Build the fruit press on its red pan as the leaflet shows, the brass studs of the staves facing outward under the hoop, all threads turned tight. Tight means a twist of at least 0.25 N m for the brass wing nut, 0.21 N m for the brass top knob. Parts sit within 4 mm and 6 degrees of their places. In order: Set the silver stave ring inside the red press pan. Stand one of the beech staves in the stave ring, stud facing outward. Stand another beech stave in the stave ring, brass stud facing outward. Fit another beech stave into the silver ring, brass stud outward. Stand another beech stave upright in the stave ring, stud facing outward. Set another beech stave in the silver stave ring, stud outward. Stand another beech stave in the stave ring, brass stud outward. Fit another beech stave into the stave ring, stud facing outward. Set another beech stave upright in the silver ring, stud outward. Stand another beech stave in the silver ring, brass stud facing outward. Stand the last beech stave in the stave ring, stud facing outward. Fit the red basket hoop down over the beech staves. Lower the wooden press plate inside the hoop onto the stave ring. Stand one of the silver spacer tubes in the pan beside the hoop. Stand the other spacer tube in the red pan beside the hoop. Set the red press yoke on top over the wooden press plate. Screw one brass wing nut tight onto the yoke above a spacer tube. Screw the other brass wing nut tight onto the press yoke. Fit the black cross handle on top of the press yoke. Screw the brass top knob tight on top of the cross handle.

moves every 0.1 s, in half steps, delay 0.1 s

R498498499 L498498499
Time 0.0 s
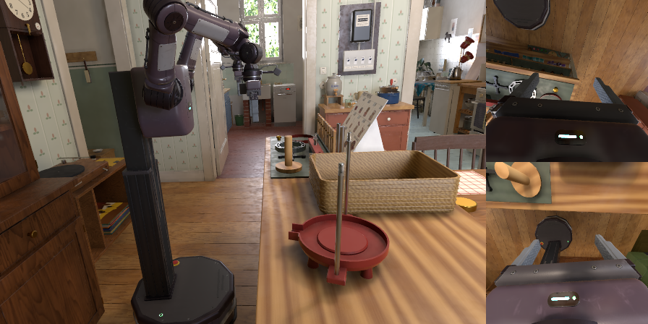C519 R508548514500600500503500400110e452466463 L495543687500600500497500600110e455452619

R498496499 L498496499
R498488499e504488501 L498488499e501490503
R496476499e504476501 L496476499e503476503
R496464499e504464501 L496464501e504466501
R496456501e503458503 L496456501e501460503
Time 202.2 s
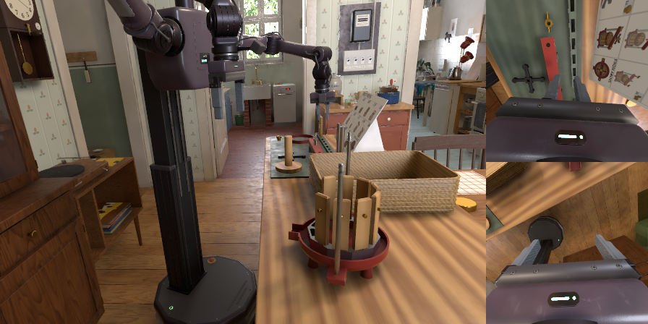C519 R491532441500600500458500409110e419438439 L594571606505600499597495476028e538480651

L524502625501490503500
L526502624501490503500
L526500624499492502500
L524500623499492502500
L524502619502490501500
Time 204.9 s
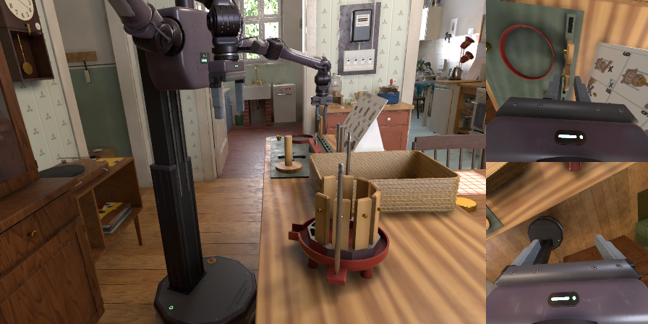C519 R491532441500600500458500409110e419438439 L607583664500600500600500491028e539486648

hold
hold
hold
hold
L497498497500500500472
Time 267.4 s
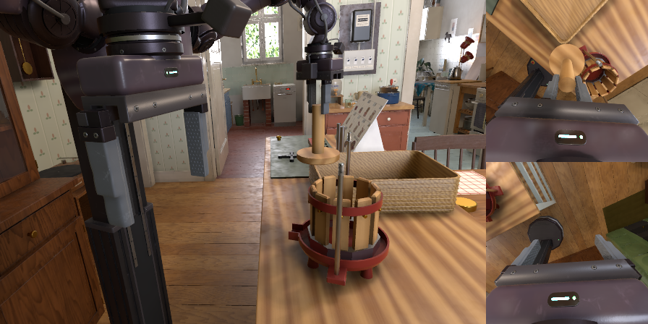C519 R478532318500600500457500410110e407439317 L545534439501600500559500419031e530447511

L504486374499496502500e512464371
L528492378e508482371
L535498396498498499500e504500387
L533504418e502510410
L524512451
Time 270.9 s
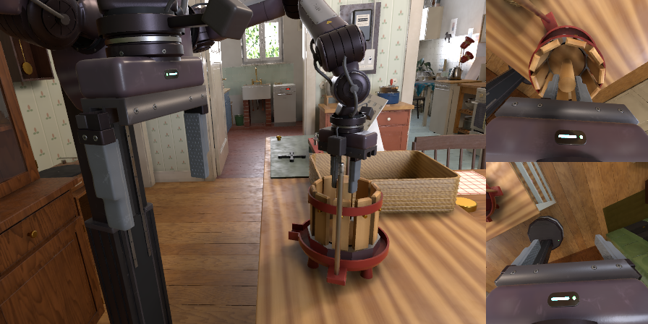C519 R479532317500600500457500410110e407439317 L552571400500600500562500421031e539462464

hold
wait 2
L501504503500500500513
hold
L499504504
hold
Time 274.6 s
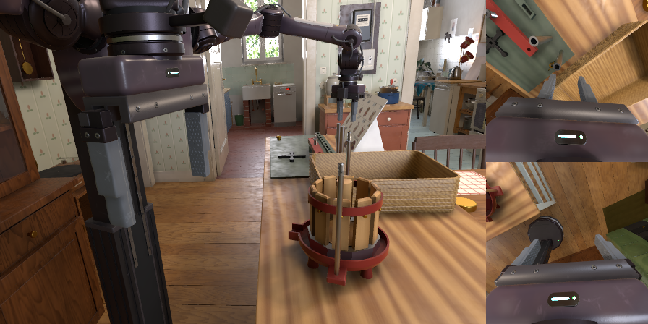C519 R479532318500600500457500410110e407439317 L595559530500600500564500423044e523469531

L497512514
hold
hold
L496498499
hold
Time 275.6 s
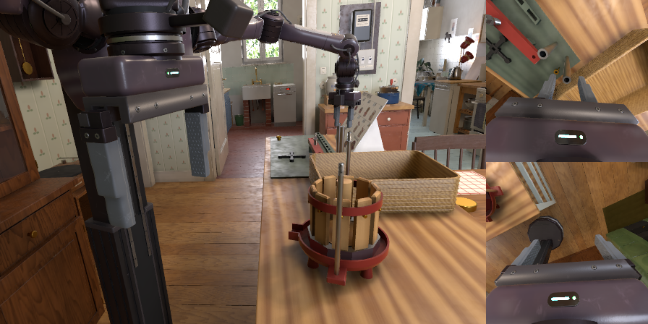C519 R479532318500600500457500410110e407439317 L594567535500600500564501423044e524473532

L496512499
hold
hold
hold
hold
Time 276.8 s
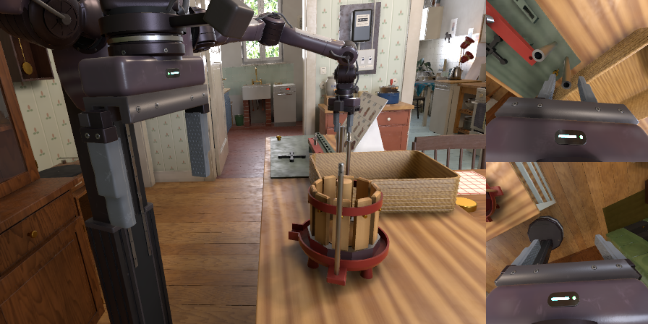C519 R479532318500600500457500410110e407439317 L594571534500600500564500423044e524474531

L496498499500500500460
L496498501500500500460
hold
hold
L496496499500500500465
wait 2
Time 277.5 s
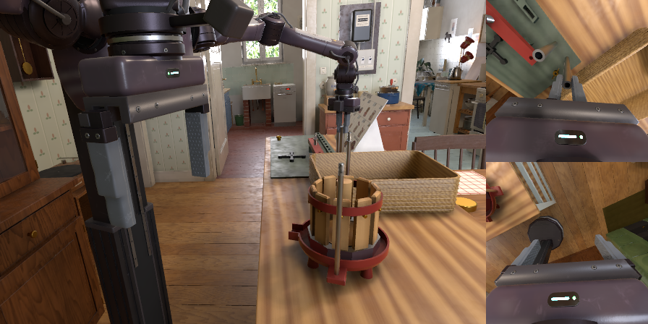C519 R479532318500600500457500410110e407439317 L594571534500600500564500423017e524475531

hold
L496482499
L496462499
L497434497
L500410494
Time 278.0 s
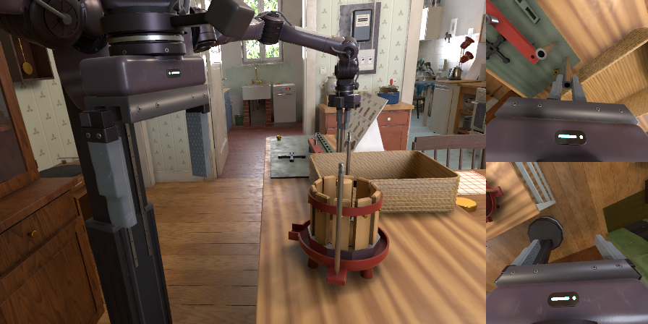C519 R479532318500600500457500410110e407439317 L594566534499600500564500423017e524473532

L511396476
L523394453
L537414426
L544442401
L536466386
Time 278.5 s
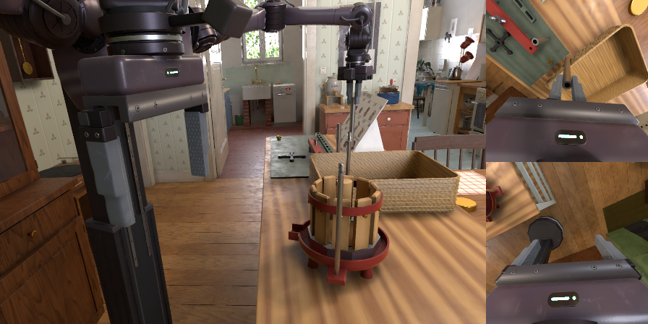C519 R479532318500600500457500410110e407439317 L601541522500600500564500423017e527465526

L522482378
L503492378499502497500
L486496378e518488462
L473494380e511476464
L462494378e511480464
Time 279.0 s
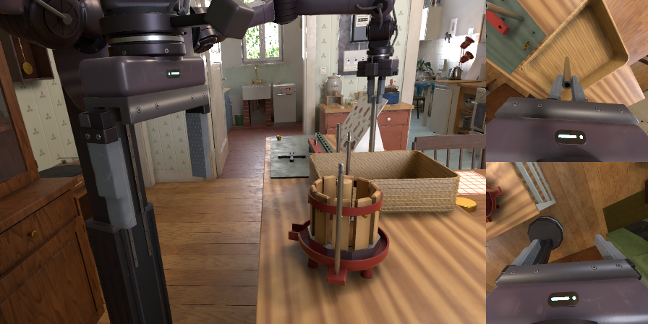C519 R479532318500600500457500410110e407439317 L604538488500600500563500423017e534460513

L454494380e508480467
L448490384e509480463
L444484389e508478460
L441478392e506472453
L439468396e504468448
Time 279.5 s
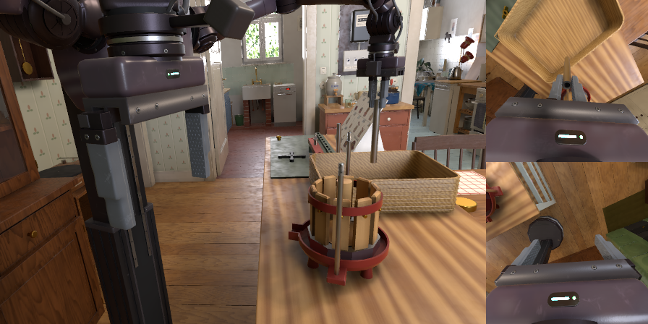C519 R479532318500600500457500410110e407439317 L589535453501600500563500423017e535451503

L439460398500502500500e499462442
L439450402e491450435
L442438407e485448433
L446426413e477444433
L448418418e469442432
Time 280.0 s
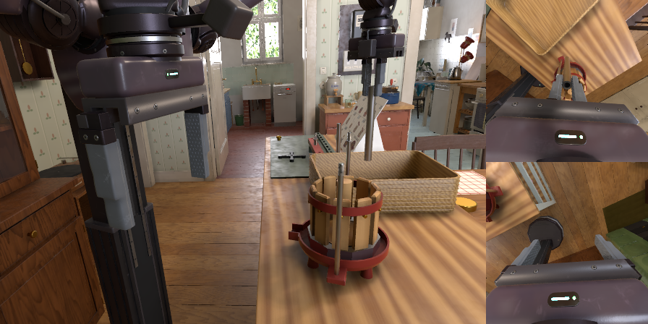C519 R479532318500600500457500410110e407439317 L574523428500600500563500422017e533441491

L451414423e461444431
L452412426e451444428
L454412426e446448424
L451414423498502499500e441456420
L447428417e441468415
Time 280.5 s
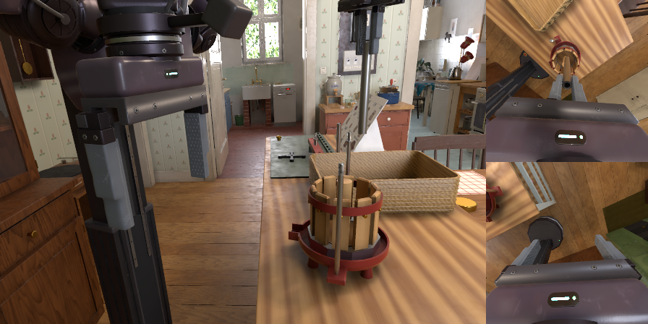C519 R479532318500600500457500410110e407439317 L561499405500600500563500422017e520425472

L442442412e440480411
L438464406e449498410
L437486403e460514409
L442516413499502502500
L452536432
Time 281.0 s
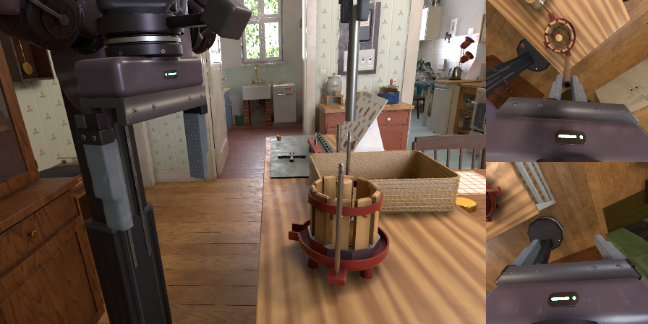C519 R478532317500600500457500410110e407439317 L543490376500600500562500421017e504422446

L473542463
L489536490
L496520505
hold
L498498506
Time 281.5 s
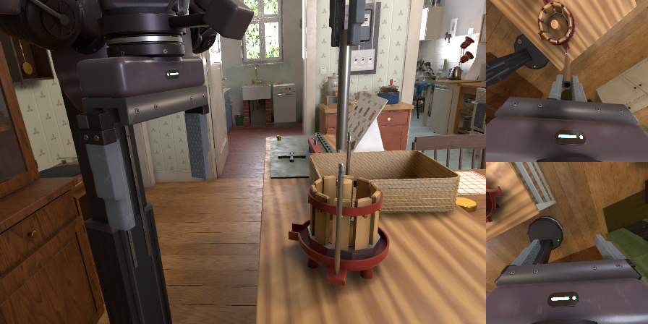C519 R479532318500600500457500410110e408439317 L539498371500600500561500421017e506426443

hold
hold
hold
L501500509
L502500513
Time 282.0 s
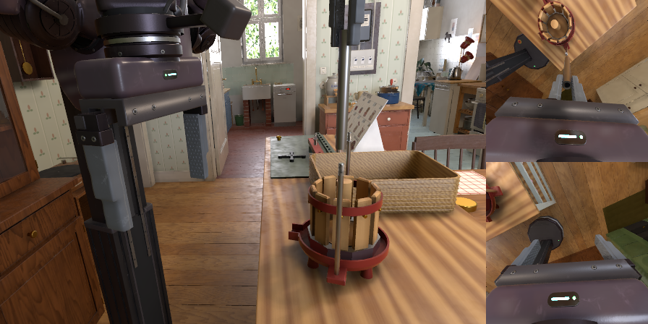C519 R479532317500600500457500410110e407439317 L539498370500600500561500421017e506426443

hold
hold
hold
hold
L498512506
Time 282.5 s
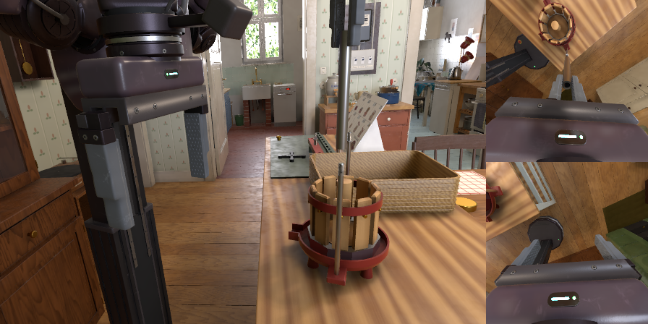C519 R479532318500600500457500410110e407439317 L539498371500600500561500421017e507426444

L501524509
L503528510
L502524507
L498518506
L496510505
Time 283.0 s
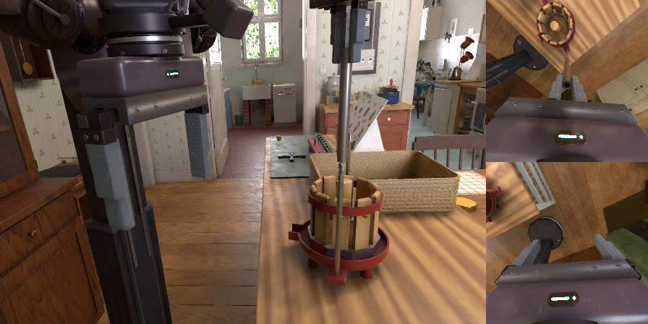C519 R479532318500600500457500410110e407439317 L540505372500600500561500421017e511428445

L496508505
L497508503
L499504504
hold
hold
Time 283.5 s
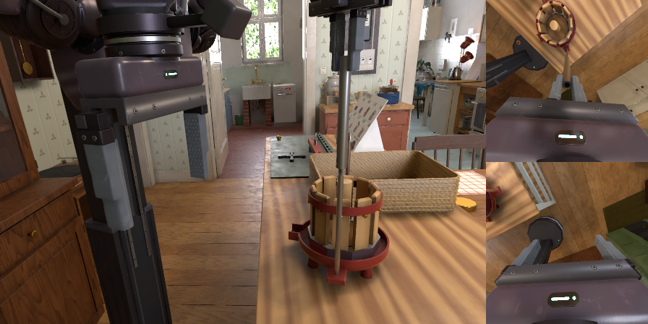C519 R479532317500600500457500410110e407439317 L540507372500600500561500421017e512429445

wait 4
L496496505
hold
hold
hold
L498532506
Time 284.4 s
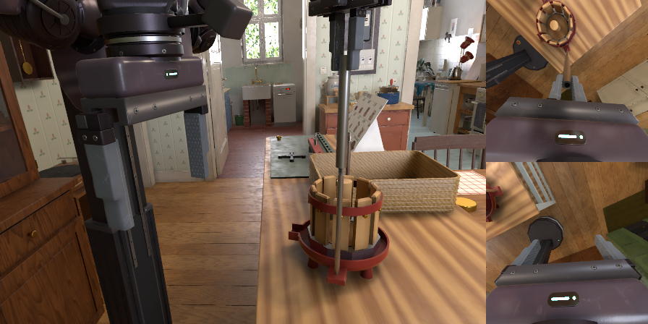C519 R479532317500600500457500410110e407439317 L540507372500600500561500421017e512429446

L498558506
L499544504
L499512504500500500500
hold
hold
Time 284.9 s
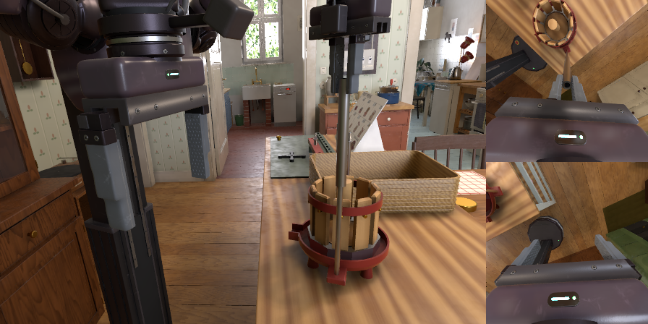C519 R479532317500600500457500410110e407439317 L540515372500600500561500421017e516433446

hold
hold
L501498504
hold
L501498504
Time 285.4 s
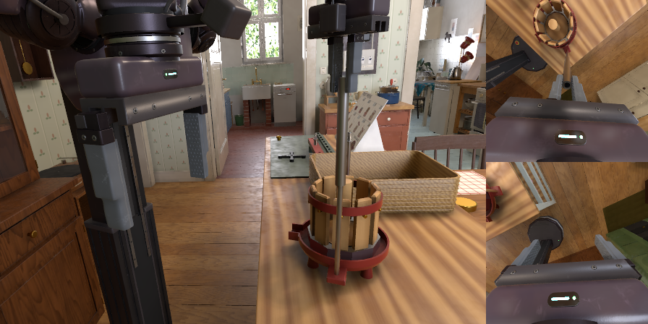C519 R479532317500600500457500410110e407439317 L540515372500600500561500421017e516433446

L499498504
hold
hold
L498514506
L498536506
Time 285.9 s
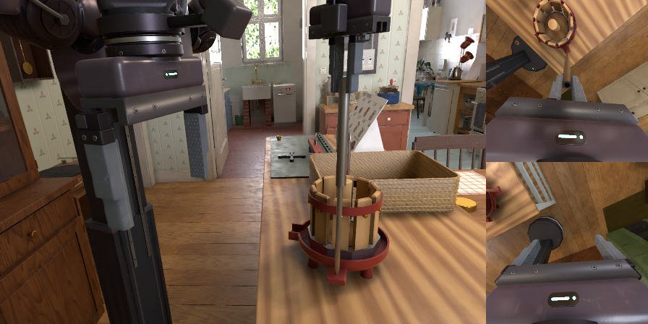C519 R479532317500600500457500410110e407439317 L540515372500600500561500421017e516433446

L499562504
L499582504e520538486
L499592504
L497594503
L496594505
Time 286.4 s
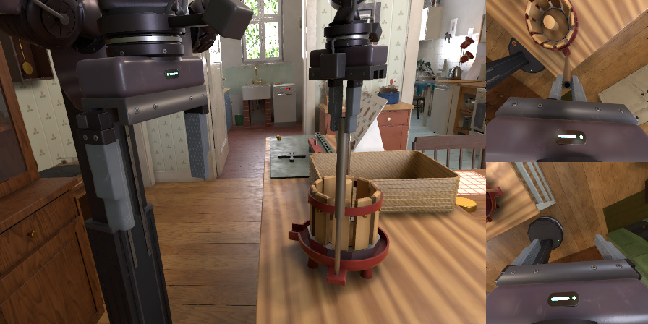C519 R479532317500600500457500410110e407439317 L540534372500600500561500421017e521441444

L498592506
L499584504
L497572503
L499554504e507544487
L499532504e505536491
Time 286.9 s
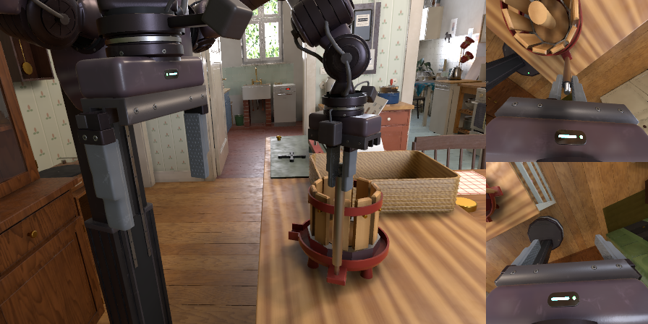C519 R479532317500600500457500410110e407439317 L540559372500600500561500421017e526456440

L498514506e502520494
hold
hold
hold
L499504504500500500527
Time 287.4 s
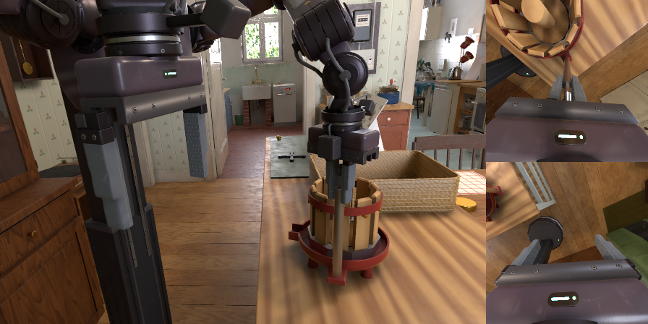C519 R478532318500600500457500410110e407439317 L540563372500600500561500421017e527460440

hold
hold
hold
hold
hold
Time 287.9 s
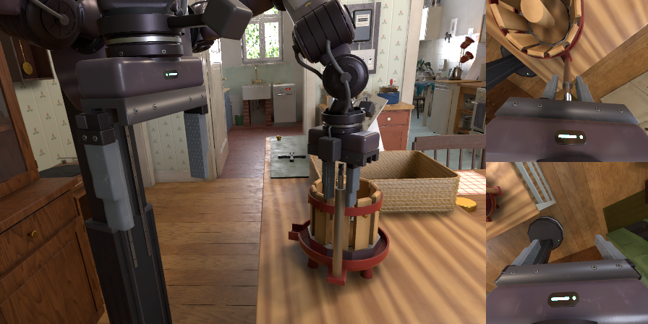C519 R479532317500600500457500410110e407439317 L540564372500600500561500421041e527460440

L499494504
L499480504
L499460504
L499436504
L498418506
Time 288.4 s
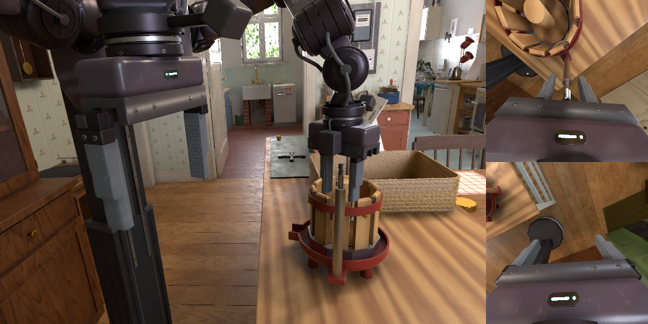C519 R479532317500600500457500410110e407439317 L540560372500600500561499421044e527457441

L501422509
L505434517
L518438538
L533436563e505456551
L545444588e509456569
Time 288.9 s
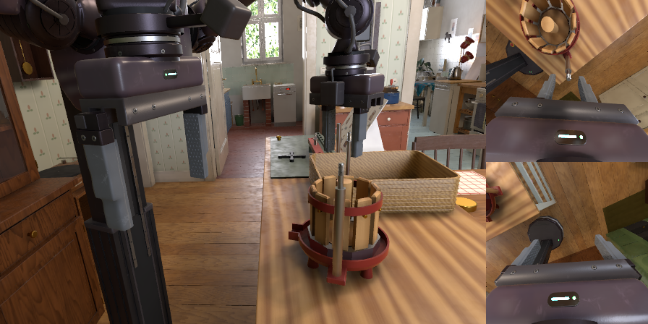C519 R478532317500600500457500410110e407439317 L542540376501600500561499421044e526446448

L554456604500498500500
L557478614
L559500614
L557520614
L554532610e520524575
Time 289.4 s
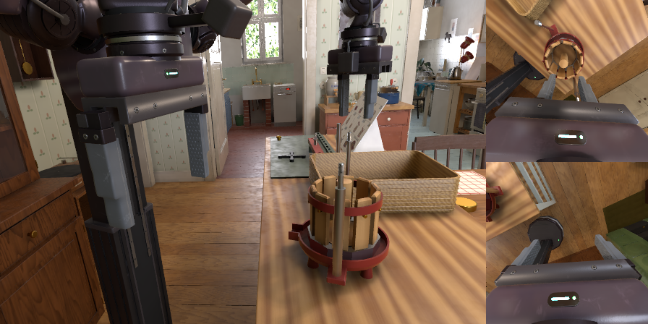C519 R479532318500600500457500410110e407439317 L559532407501600499562499422044e532439477

L552540610e521536573
L552544612502498501500e517544572
L547546612e511546570
L545548613e507548570
L540546616
